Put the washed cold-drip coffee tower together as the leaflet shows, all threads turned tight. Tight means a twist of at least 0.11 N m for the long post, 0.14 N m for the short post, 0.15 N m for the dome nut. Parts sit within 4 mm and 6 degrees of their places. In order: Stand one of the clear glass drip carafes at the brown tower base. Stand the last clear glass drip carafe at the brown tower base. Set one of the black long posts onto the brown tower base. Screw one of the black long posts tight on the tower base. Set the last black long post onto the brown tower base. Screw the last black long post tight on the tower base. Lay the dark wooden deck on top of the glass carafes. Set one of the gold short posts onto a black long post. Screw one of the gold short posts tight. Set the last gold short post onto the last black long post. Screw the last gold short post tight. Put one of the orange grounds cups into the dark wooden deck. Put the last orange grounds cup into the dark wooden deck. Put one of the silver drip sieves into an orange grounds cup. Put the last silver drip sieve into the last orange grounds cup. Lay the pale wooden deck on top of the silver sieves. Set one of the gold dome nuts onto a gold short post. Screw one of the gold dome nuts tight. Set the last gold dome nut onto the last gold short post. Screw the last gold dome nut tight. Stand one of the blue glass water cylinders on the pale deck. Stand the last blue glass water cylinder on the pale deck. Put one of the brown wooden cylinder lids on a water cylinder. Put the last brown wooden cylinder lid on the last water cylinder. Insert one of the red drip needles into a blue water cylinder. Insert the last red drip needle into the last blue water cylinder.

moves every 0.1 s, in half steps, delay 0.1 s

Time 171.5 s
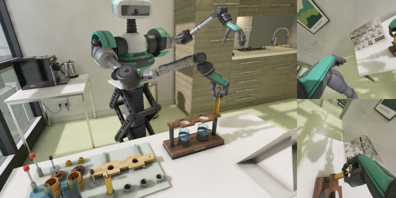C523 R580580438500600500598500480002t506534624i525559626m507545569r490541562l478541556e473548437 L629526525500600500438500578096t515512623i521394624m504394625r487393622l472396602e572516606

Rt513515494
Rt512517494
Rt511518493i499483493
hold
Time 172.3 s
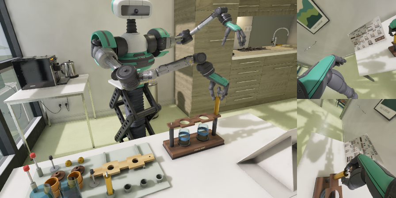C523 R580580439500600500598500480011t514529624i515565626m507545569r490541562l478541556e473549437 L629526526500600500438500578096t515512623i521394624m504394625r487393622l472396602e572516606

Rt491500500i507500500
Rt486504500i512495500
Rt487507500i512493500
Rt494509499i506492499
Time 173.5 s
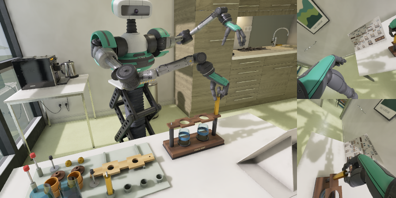C523 R580580439500600500598500480003t506534624i524559626m507545569r490541562l478541556e473548437 L629526526500600500438500578096t515512623i521394624m504394625r487393622l472396602e572516606

Rt513516494i496484493
Rt512518493
hold
hold
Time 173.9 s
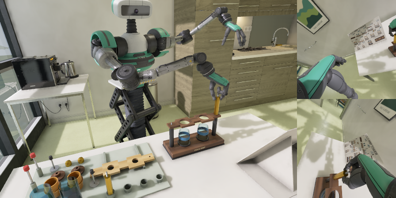C523 R580580438500600500598500480007t512531624i518562625m507545569r490541562l478541556e473548437 L629526525500600500438500578096t515512623i521394624m504394625r487393622l472396602e572516606

Rt502498500i497502500
Rt501495500i497505500
Rt499495499i498504499
Rt494498499i505502499
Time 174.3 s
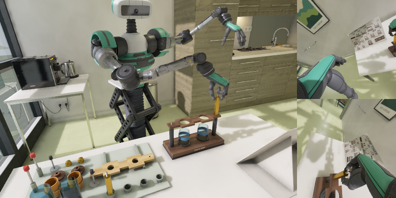C523 R580580439500600500598500480012t514528624i515565625m507545569r490541562l478541556e473549437 L629526526500600500438500578096t515512623i521394624m504394625r487393622l472396602e572516606

Rt488503500i511497500
Rt486507500i513494500
Rt491508500i509492500
Rt500510500i501490499
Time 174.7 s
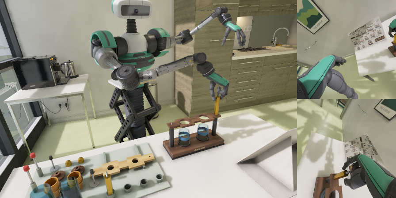C523 R580580439500600500598500480007t501531624i528562625m507545569r490541562l478541556e473549437 L629526526500600500438500578096t515512623i521394624m504394625r487393622l472396602e572516606

Rt509514498i494486496
Rt514516497i492483494
Rt515509498i494488495
Rt515509498
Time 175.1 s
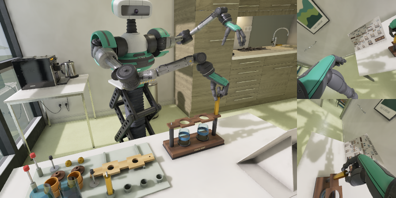C523 R580580439500600500598500480000t502538624i527556625m507545569r490541562l478541556e473548437 L629526526500600500438500578096t515512623i521394624m504394625r487393622l472396602e572516606

Rt514510497i494487494
Rt514512496i494486494
Rt513514495i494485493
Rt513516494i495485493
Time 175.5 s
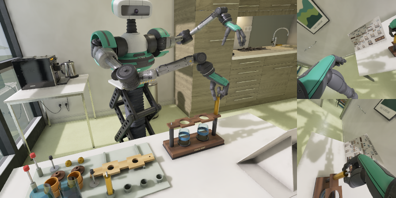C523 R580580439500600500598500480004t507533624i524559626m507545569r490541562l478541556e473548437 L629526526500600500438500578096t515512623i521394624m504394625r487393622l472396602e572516606

Ri496484493
Rt512519493
hold
Rt502499499i498501500
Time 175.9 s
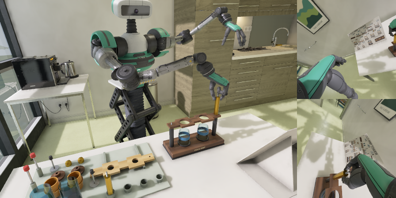C523 R580580438500600500598500480007t514531624i517562625m507545569r490541562l478541556e473548437 L629526525500600500438500578096t515512623i521394624m504394625r487393622l472396602e572516606

Rt501496499i499504500
Rt500496500i499505500
Rt496498500i503503500
Rt490501500i509499500
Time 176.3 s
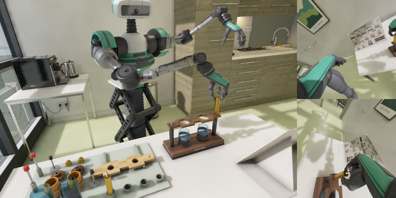C523 R580580439500600500598500480013t515527624i515566625m507545569r490541562l478541556e473549437 L629526526500600500438500578096t515512623i521394624m504394625r487393622l472396602e572516606

Rt486505500i513495500
Rt487507500i511492500
Rt496509500i504491499
Rt506513499i496487497
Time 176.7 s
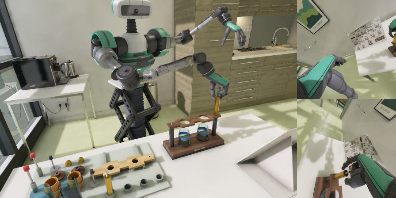C523 R580580439500600500598500480006t499532624i529560626m507545569r490541562l478541556e473548437 L629526526500600500438500578096t515512623i521394624m504394625r487393622l472396602e572516606

Rt513516497i492484494
Rt515510498i493487495
Ri494488495
Rt515510498
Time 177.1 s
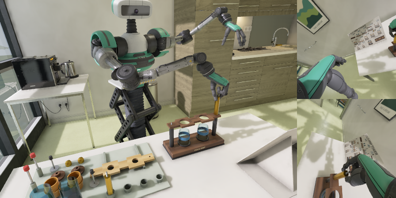C523 R580580439500600500598500480000t503536624i526557625m507545569r490541562l478541556e473548437 L629526526500600500438500578096t515512623i521394624m504394625r487393622l472396602e572516606

Rt514512496i495487494
Rt514514495i495486493
Rt513515494i495485493
Rt512517494
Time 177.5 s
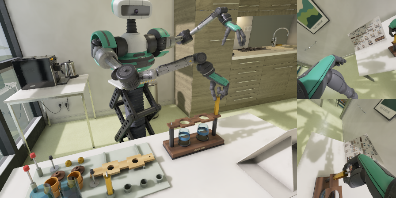C523 R580580439500600500598500480005t508533624i522560625m507545569r490541562l478541556e473548437 L629526525500600500438500578096t515512623i521394624m504394625r487393622l472396602e572516606

Rt511518493i497483493
hold
Rt503500499i498500500
Rt501497499i500503500
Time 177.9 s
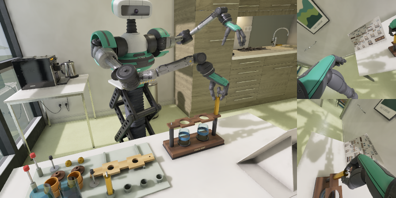C523 R580580438500600500598500480007t515531624i515562625m507545569r490541562l478541556e473549437 L629526525500600500438500578096t515512623i521394624m504394625r487393622l472396602e572516606

Rt500496500i499505500
Rt498497500i501503500
Rt492499500i507501500
Rt487504500i512496500
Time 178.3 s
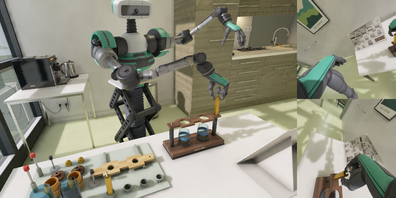C523 R580580439500600500598500480014t514527624i516566625m507545569r490541562l478541556e473548437 L629526526500600500438500578096t515512623i521394624m504394625r487393622l472396602e572516606

Rt486507500i513493500
Rt492509500i507492500
Rt502511499i499489498
Rt511515498i493485495
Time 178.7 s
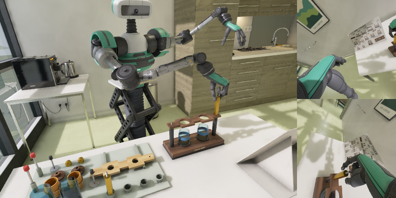C523 R580580439500600500598500480003t499534624i529559626m507545569r490541562l478541556e473548437 L629526526500600500438500578096t515512623i521394624m504394625r487393622l472396602e572516606

Rt514515497i492483494
Rt515509498i494488495
hold
Rt515511497i495487494
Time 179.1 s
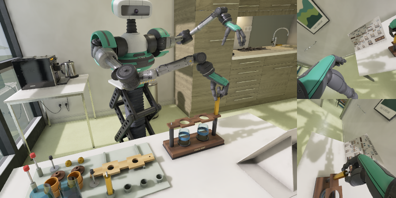C523 R580580439500600500598500480000t503536624i526557626m507545569r490541562l478541556e473548437 L629526526500600500438500578096t515512623i521394624m504394625r487393622l472396602e572516606

Rt514513496i494486493
Rt514514495
Rt513516494i495484493
Rt512517493i497483493
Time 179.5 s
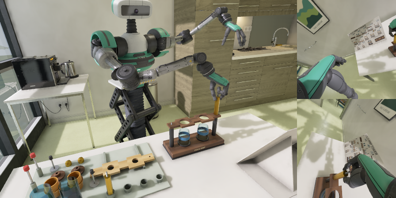C523 R580580439500600500598500480005t508533624i521561626m507545569r490541562l478541556e473548437 L629526526500600500438500578096t515512623i521394624m504394625r487393622l472396602e572516606

Rt511518493
hold
Rt503499500i498502500
Rt501496500i498505500
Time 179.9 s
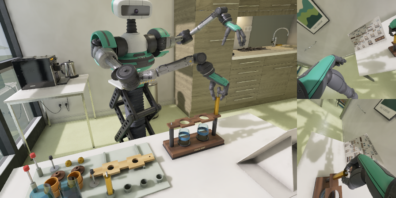C523 R580580438500600500598500480007t514531624i516562625m507545569r490541562l478541556e473548437 L629526525500600500438500578096t515512623i521394624m504394625r487393622l472396602e572516606

hold
Rt495498500i504502500
Rt489501500i510498500
Rt486506500i513494500
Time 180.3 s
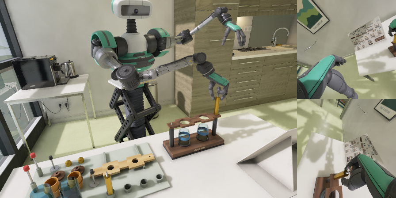C523 R580580439500600500598500480013t512527624i517566625m507545569r490541562l478541556e473549437 L629526526500600500438500578096t515512623i521394624m504394625r487393622l472396602e572516606

Rt489508499i510492499
Rt498510499i503491498
Rt508513498i496487496
Rt513515498i492484495
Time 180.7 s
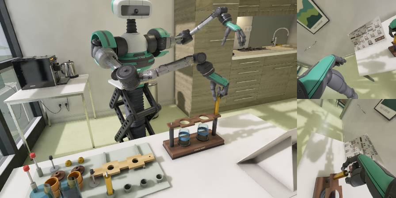C523 R580580439500600500598500480000t500536623i529557624m507545569r490541562l478541556e473548437 L629526526500600500438500578096t515512623i521394624m504394625r487393622l472396602e572516606

Rt515509499i493487496
hold
Rt515510497i495488494
Rt514512496i494487494
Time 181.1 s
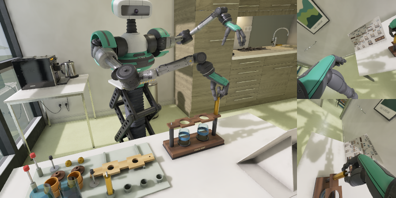C523 R580580439500600500598500480001t504535624i526558626m507545569r490541562l478541556e473548437 L629526526500600500438500578096t515512623i521394624m504394625r487393622l472396602e572516606

Rt514514495i494486493
Rt513515494
Rt512517493i497484493
Rt511518493
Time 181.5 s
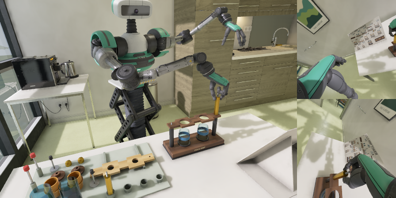C523 R580580439500600500598500480006t510532624i520561625m507545569r490541562l478541556e473548437 L629526526500600500438500578096t515512623i521394624m504394625r487393622l472396602e572516606

Ri499482494
Rt502500500i498501500
Rt500497500i499504500
Rt500495500i500504500
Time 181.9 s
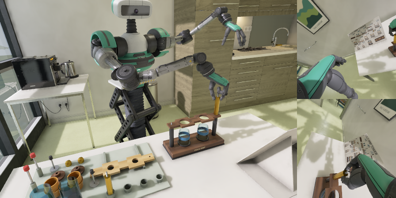C523 R580580438500600500598500480009t515530624i515563626m507545569r490541562l478541556e473548437 L629526525500600500438500578096t515512623i521394624m504394625r487393622l472396602e572516606

Rt497497499i502503499
R500500500t491500500i508500500
Rt486505500i512496500
Rt486508500i512493500
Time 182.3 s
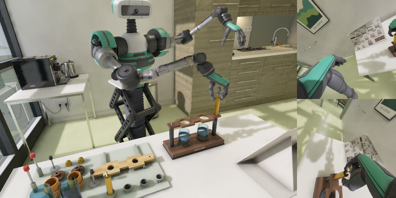C523 R580580439500600500598500480013t509527624i520566625m507545569r490541562l478541556e473549437 L629526526500600500438500578096t515512623i521394624m504394625r487393622l472396602e572516606

Rt494509499i506492499
Rt505512499i498488498
Rt513515497i493484495
Rt513515497i492484494
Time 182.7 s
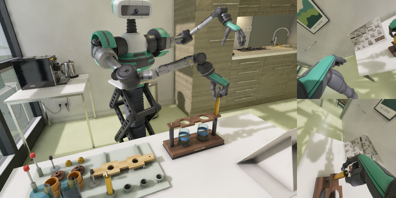C523 R580580439500600500598500480000t502537624i528557625m507545569r490541562l478541556e473549437 L629526526500600500438500578096t515512623i521394624m504394625r487393622l472396602e572516606

Rt515509499i494488495
Rt515509498i494488495
Rt515511497
Rt514512496i494486494
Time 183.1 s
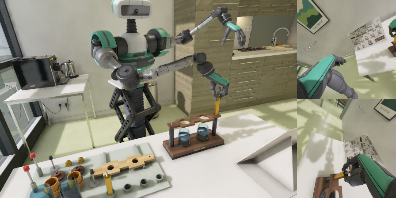C523 R580580439500600500598500480001t505536624i525558625m507545569r490541562l478541556e473549437 L629526526500600500438500578096t515512623i521394624m504394625r487393622l472396602e572516606

Rt514514494i495485493
Rt513516494i496484493
Rt512518493i498483493
hold
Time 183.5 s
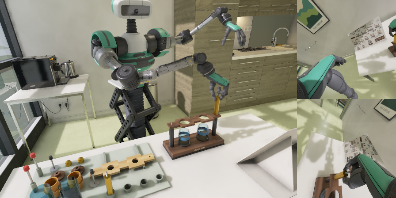C523 R580580438500600500598500480006t511532624i519561626m507545569r490541562l478541556e473549437 L629526525500600500438500578096t515512623i521394624m504394625r487393622l472396602e572516606

hold
Rt502498500i498503500
Rt501495500i498505500
Rt499496499i499504499
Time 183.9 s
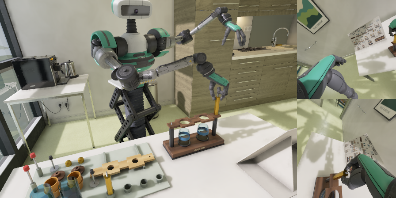C523 R580580439500600500598500480009t514530624i516563626m507545569r490541562l478541556e473549437 L629526525500600500438500578096t515512623i521394624m504394625r487393622l472396602e572516606

Rt494498499i505501499
Rt488503500i511498500
Rt486507500i513494500
Rt491508500i509493500
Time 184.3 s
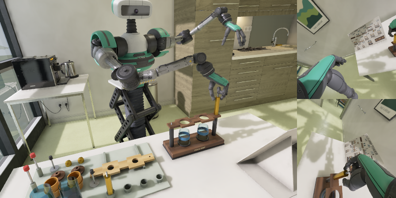C523 R580580439500600500598500480011t506528624i523565625m507545569r490541562l478541556e473549437 L629526526500600500438500578096t515512623i521394624m504394625r487393622l472396602e572516606

Rt500510500i501490499
Rt509514498i494486496
Rt514516497i492483494
Rt515509499i494488496
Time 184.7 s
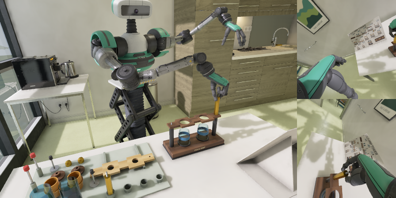C523 R580580439500600500598500480000t502537624i527557625m507545569r490541562l478541556e473549437 L629526526500600500438500578096t515512623i521394624m504394625r487393622l472396602e572516606

Rt515509498
Rt514510497i494487494
Rt513513495
Rt513514495i494485493
